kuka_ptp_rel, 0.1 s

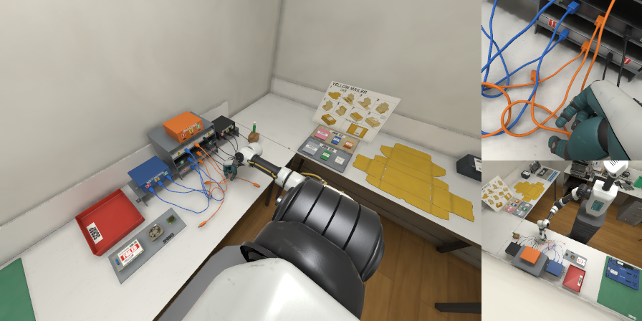R joints -3 43 90 63 -57 -4, 412 -411 49, -11 30 -95, 99 7 -9, 5, tips 15 33 124, 15 61 125, 7 44 74, -10 40 66, -21 39 59. Torso joints 448. Base. Head -50 48. Camera 41 -66 748, 43 -51 -75, -77 -64 0

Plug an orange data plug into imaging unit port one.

PTP_REL {A1 0.02, A2 -0.08, A3 -0.12, A4 0.00, A5 0.03, A6 -0.13}
GRIP(4.6)
